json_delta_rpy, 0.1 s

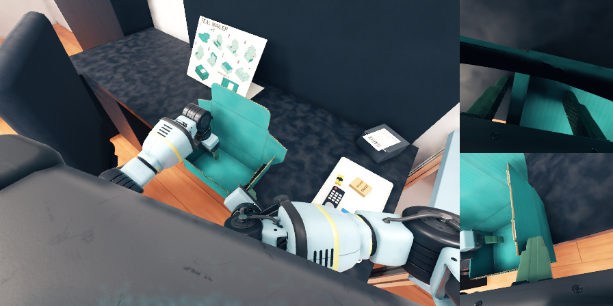R 380 57 878, 75 11 -65, -28 -84 -46, 0. L 557 281 756, 14 -4 -99, -32 -95 -1, 76. Base. Head 21 53. Camera 134 26 1385, 56 22 -80, 36 -93 0

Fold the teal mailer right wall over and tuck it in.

{"right": {"position": {"x": -1.7, "y": -7.2, "z": -1.9}, "rotation": {"roll": 1.3, "pitch": 1.1, "yaw": 0.7}}}
